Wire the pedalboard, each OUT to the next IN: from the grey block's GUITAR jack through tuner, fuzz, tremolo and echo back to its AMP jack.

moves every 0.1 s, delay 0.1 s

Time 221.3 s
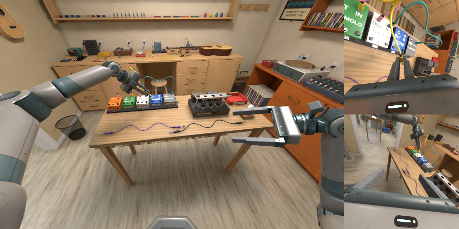C542 R559587330416542536533487593128e633627258 L450605420547576545564435541013e372560317

L426492513526503521500e466494472
L426494514524502524500
L427496515521502527500
L428498516519501529500
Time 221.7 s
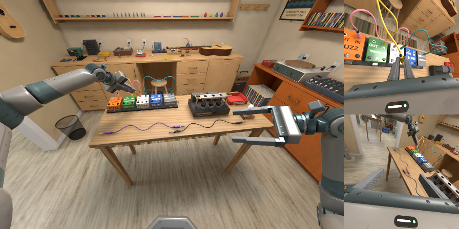C542 R559587330417542536533487593128e634627259 L421603426526569567585450518013e361558307

L428500517516500531500
L428502518514500533500e493499492
L428505520510499532500e498497498
Re499501502 L430509521507498529500e502500502
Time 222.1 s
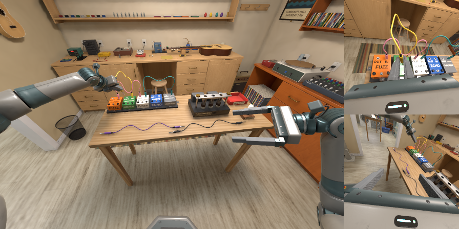C542 R559588330417542536533487593128e634627259 L399604432504564577597478513013e358558304

L438516522504498522500e506506506
L449521521502498515500e508510507
L465525516501499508500e509511509
L480525510501499504500
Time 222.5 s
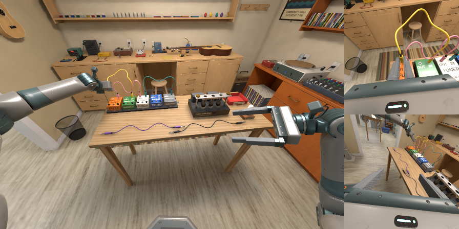C542 R559588330417542536533487593128e633627258 L380611439490561579599499514013e359560305

L492520505
L497513501
L499506499
hold
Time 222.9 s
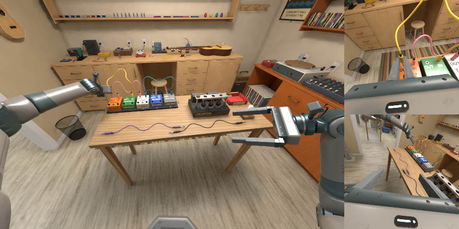C542 R559588330417542536533487593128e633627258 L378617440489560579599500514013e360563306

hold
hold
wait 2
L502498499
hold
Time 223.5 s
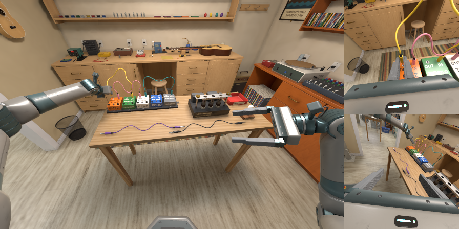C542 R559588330417542536533487593128e633627258 L378617440489560579599500514013e360563306

hold
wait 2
L501500500
L501501500
L501503500501499501500
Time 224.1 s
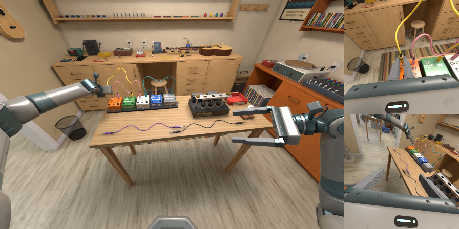C542 R559588330417542536533487593128e633627258 L378617441489560579599500514013e361563307

L501504499
L501507499
L500510499500500500500
L500514499
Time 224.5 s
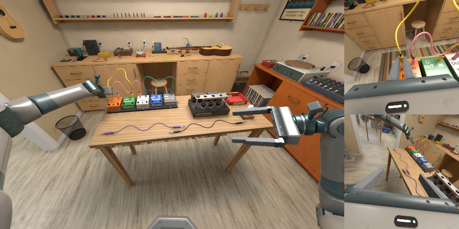C542 R559588330417542536533487593128e633627258 L378620441487559579599501515013e361565307

L500517498
L501522498
L501519498
L501522498
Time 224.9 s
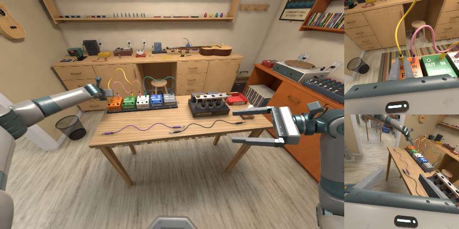C542 R559588330417542536533487593128e633628259 L378624441487558580599501515013e362568307

L501523497
L501522497
L501524497
hold
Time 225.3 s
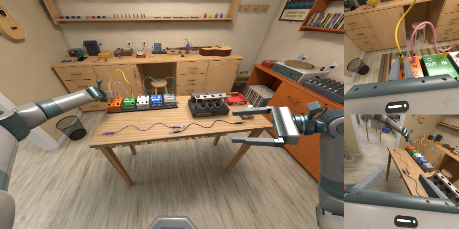C541 R559588331416542536533487593128e632628260 L378626442487556582599501515013e362571308

L502515497
L501503496e502493504
L501496496
L502494496
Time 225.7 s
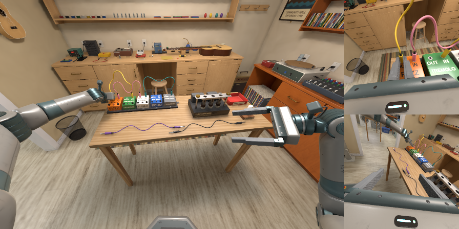C542 R559588330417542536533487593128e633628259 L378628442487558581599501515012e362569308

hold
hold
L502494497
hold
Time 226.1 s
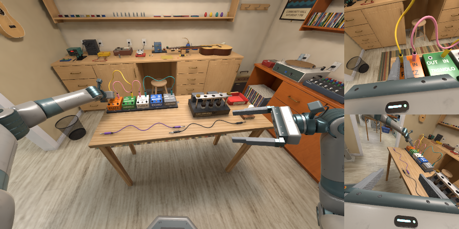C542 R559588330417542536533487593128e634627258 L378627441487560579599501515012e362568307

hold
L501496496500500500512
L501497494
L501493487
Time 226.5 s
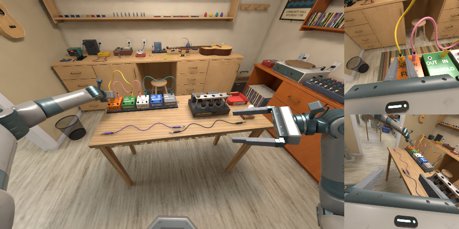C542 R559588330417542536533487593128e633627259 L378626440487560579599501515024e362568307

L503487479
L506476467500500501500
L511466457500500502500
L519461449497501508500e480480478
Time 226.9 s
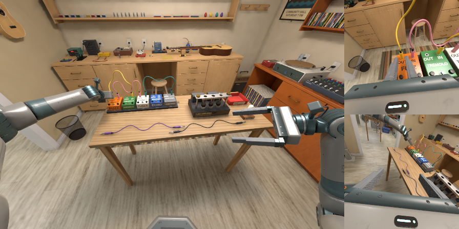C542 R559588330416542536533487593128e633627258 L380620431487560579599502515024e355565300

L528460447494502514500e489475489
L539465450490504521500e502472505
L547473455486505526500
L553480461483506529500
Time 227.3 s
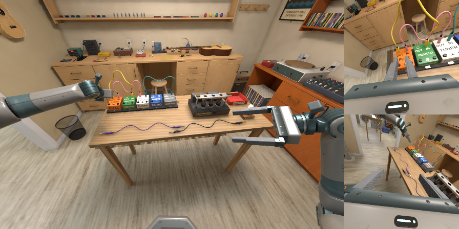C542 R559587330417542536533487593128e634627259 L392608414477563574597524510024e354556299

L557487465480507530500
L559491469478508528500e552474550
L561495471476509527500e560473551
L563498472474510525500e567475550
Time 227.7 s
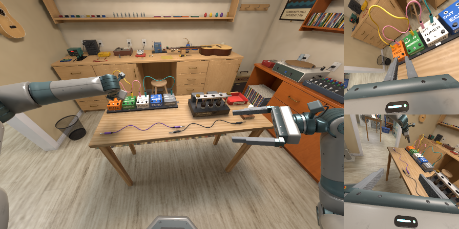C542 R559588330417542536533487593128e633627259 L414605402459570559581557489024e369548314

L565501472473510523500e572480547
L566503473472511520500e574485542
L566504474471512517500e577481536
L566506474470513514500e578476529
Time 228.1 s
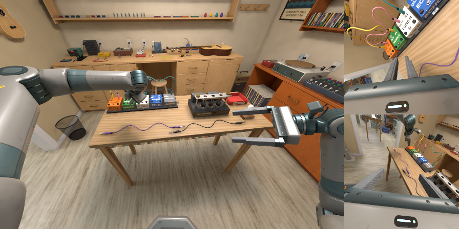C542 R559588330417542536533487593128e633627259 L434606394449575543565566461024e393541329

L566508475470513512500e581473523
L567509475470514510500e581475517
L567511476470515507500e579484513
L567513476470516504500e572498510
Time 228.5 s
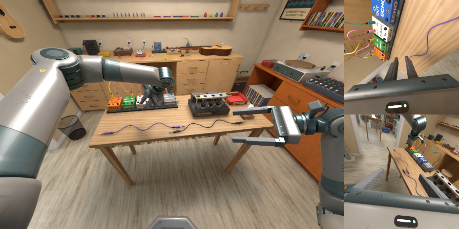C542 R559587330417542536533487593128e633627259 L458609386445580523547553430024e420532336

L567515475470517501500e570502506
L567517475471517498500e566510504
L568518476473518496500e563517502
L569521476476517495500
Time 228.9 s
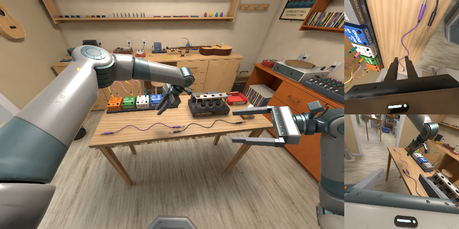C542 R559588330417542536533487593128e633627259 L481615378448585505531524408024e443534338

L568524476479516494500
L561527478485512495500
L551527481490508496500
L537526485
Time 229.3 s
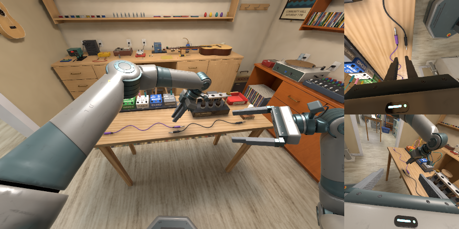C542 R559588330417542536533487593128e632627259 L505625370453588494516501401024e461545337

L524523488498502498500e524518495
L512518493
L504512496
L500506498
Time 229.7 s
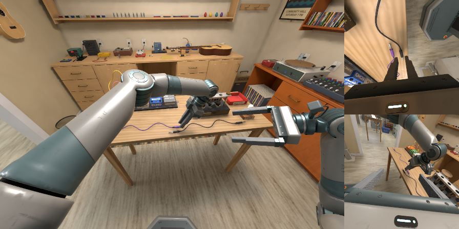C542 R558587330416542536533487593128e633627259 L510631368454588493515500401024e467550336

hold
hold
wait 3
L498499499
hold
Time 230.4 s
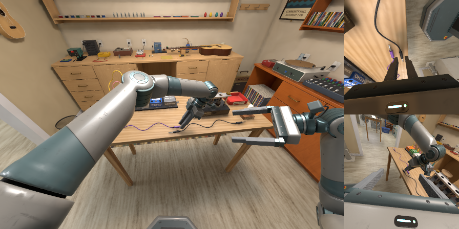C542 R559587330416542536533487593128e633627259 L510632368454588493515500401024e467550336

L498499499
L498499499
hold
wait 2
L492509498500499500500
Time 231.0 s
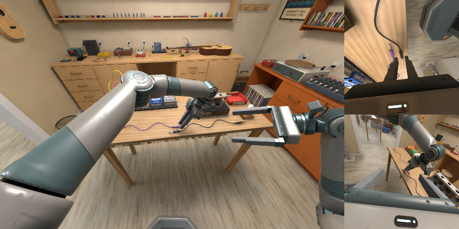C542 R559587330416542536533487593128e633627259 L509632368454588493515500401024e466550336

L485518497500497500500
L481526497500496500500
L482526497
L487522498500498500500
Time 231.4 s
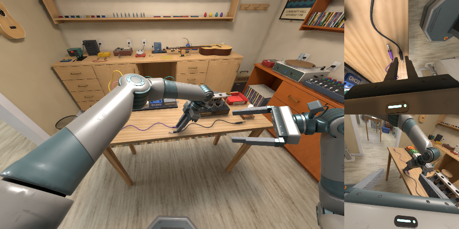C542 R559587330416542536533487593128e633627259 L504639368454588492518500402024e462555337

L491516497
L495509498
L497504499
hold
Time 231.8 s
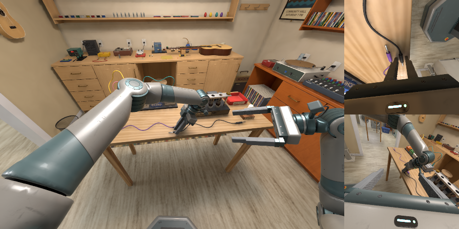C542 R559587330416542536533487593128e633627259 L502644368454588491519500402024e460557338

hold
hold
L499499498500500500476
hold
hold
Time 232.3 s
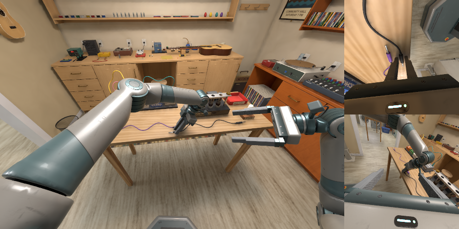C542 R559587330416542536533487593128e633627259 L502644367454588491519500402012e460558338

L499499499
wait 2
L496488499e498491501
L490477499e493482502
L474467501501499500500
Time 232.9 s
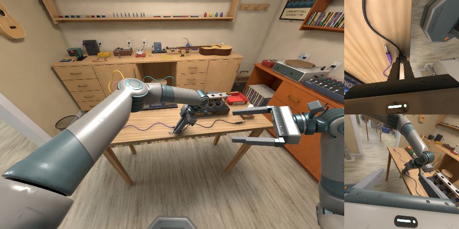C542 R559588330416542536533487593128e632627259 L502642367454588491519500402012e459555338

L458465502503498501500
L442466505508493504500
L433469509514489507500e451468501
L433472515521485509500
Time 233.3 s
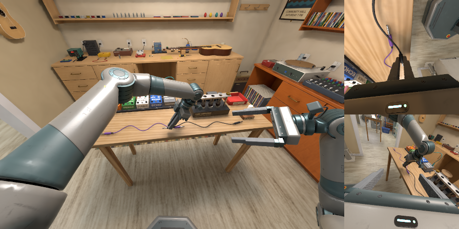C542 R559588330416542536533487593128e632628258 L487631369452588495523507403012e443545339

L437473521527483509500
L443475527531482507500
L446476532534483504500
L449478536535484501500
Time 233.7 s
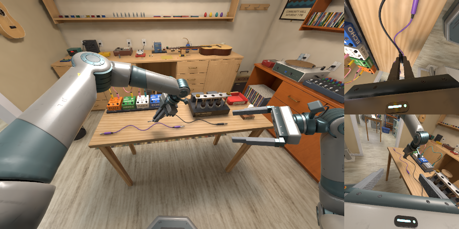C542 R559587330416542536533487593128e633627259 L464621378442580514541544420012e430534338

L452480538536485497500e467484493
L455482540536487493500e464487492
L456485541536488490500
L457486542536489487500
